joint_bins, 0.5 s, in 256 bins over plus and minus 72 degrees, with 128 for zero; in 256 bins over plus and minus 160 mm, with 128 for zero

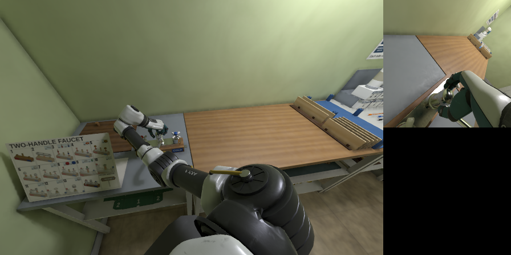R joints 48 0 53 -38 -110 98, 557 -334 144, 0 0 -100, -31 -95 0, 44, tips 15 17 124, 24 76 125, 6 76 125, -10 40 64, -21 39 58. Torso joints 440. Base. Head -48 42. Camera 49 -65 689, 50 -55 -67, -74 -67 0

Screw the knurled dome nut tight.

124 128 136 127 131 118 117 128 128 128 128 128 128 128 128 128 128 128 128 128 128 129 128 128 128 128 128 128
